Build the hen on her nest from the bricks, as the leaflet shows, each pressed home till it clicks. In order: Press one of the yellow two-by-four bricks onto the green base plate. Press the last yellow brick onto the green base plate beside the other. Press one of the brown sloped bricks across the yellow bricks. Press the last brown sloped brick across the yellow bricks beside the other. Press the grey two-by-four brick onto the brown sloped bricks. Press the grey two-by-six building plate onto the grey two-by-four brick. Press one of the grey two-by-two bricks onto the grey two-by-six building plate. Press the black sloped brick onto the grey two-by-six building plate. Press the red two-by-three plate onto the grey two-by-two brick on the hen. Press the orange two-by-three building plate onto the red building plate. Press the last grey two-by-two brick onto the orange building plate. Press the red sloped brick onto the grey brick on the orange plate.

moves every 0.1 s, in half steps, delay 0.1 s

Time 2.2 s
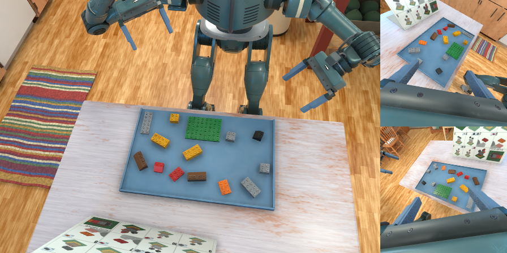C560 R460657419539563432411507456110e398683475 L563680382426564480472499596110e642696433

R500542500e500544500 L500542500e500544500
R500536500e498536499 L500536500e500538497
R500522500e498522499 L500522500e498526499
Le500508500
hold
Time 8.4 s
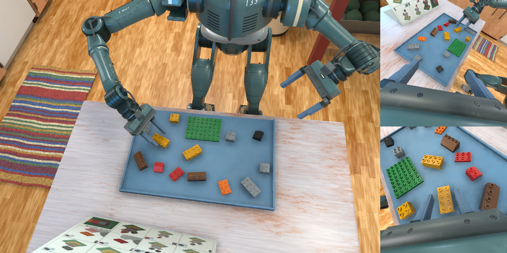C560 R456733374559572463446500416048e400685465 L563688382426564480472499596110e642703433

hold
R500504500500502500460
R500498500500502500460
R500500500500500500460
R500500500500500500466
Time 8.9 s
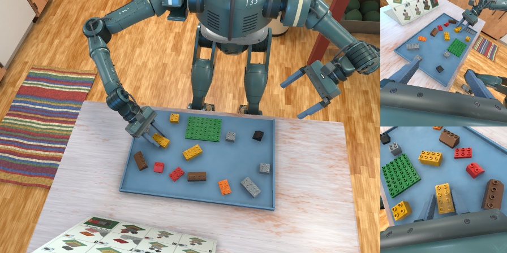C560 R456734374558572462446500416031e400685465 L563688382426564480472499596110e642703433

hold
R500500500
R500498500
R503488500500502500500
R508476503500506500500
R521472508499522502500
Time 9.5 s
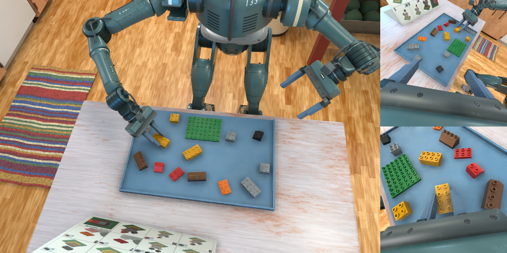C560 R457733374558572462445500417030e400684466 L563688382426564480472499596110e642703433

R538476513502538501500
R550482517500544500500
R549488518500546500500
R552494521501548498500
R554494517501552498500e517526470
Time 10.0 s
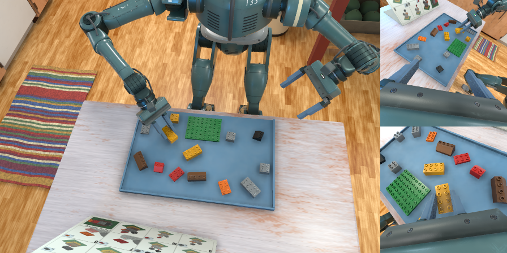C560 R467728378541572444420499440030e399681467 L563688382426564480473499596110e642703433

R557492517500556500500e528538451
R557490517500558500500e539536432
R556490518500558500500e554528416
R556490518500558500500e571524403
R554494517500556500500e583526402
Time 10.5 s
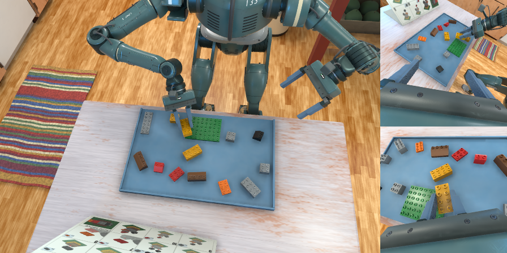C560 R482726383511572432401500484030e410689449 L563687382426564480472499596110e642703433

R545504516500548500500e585526418
R531514512499534502500
R515522506499518502500
R503522502500506500500
hold
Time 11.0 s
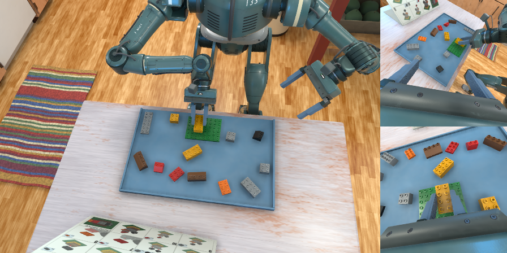C560 R491729386489572431401500515030e423695437 L563688382426564480472499596110e642703433

R498504499
hold
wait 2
R500502500
R500504500
R498508499
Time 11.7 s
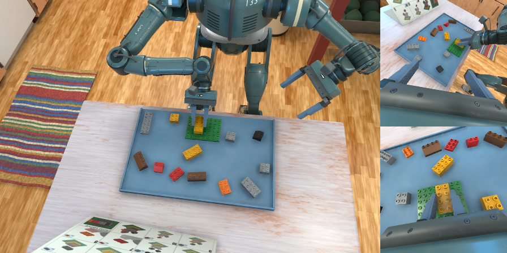C560 R491730386489572431401500515030e423695437 L563688382426564480472499596110e642703433

R498510499
R499508502
R500506503
R500506500
hold
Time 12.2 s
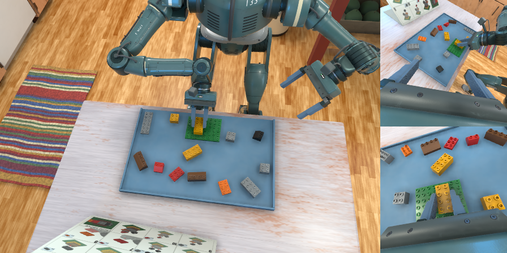C560 R491732386489572431401500515030e423696438 L563688382426564480472499596110e642703433

R500504500
hold
hold
R500506500500500500500
R502512501
R500520500503500500500
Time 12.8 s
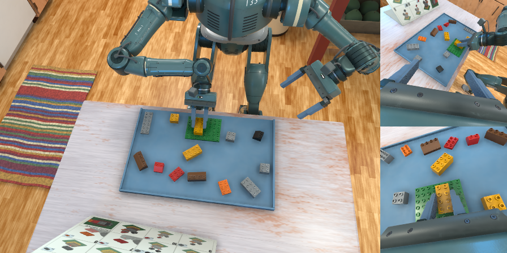C560 R491732386489571430401500515030e423696438 L563687382426564480472499596110e642703433

R500528500507500498500
R500530500507500500500
R500528500
R502530501504500501500
hold
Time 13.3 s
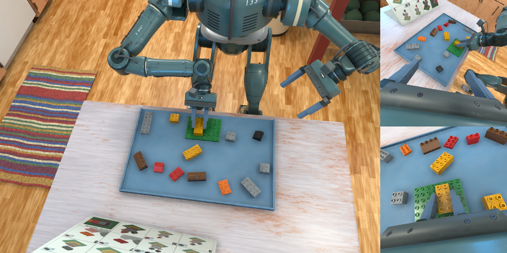C560 R491733386489571430401500515030e423697438 L563687382426564480473499596110e642703433

R502528501503500500500
R500526500504500498500
R500516500
R502506501
R502504501506500499500
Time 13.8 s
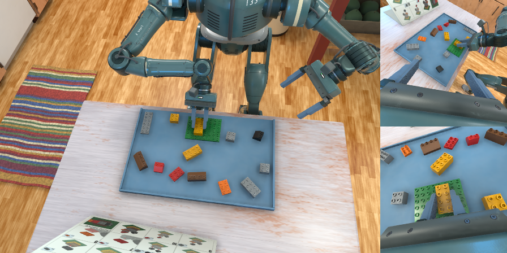C560 R491733386489570430401500516030e423697438 L563688382426564480472499596110e642703433

hold
hold
hold
R500502500503498500514
R500500500503498500518
hold
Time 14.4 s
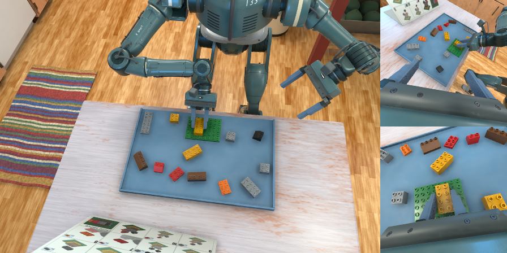C560 R491733386489571431401500515042e423697438 L563688382426564480472499596110e642703433

hold
hold
R500498500
R500490500
R500478497500498500500
R497466480500486500500
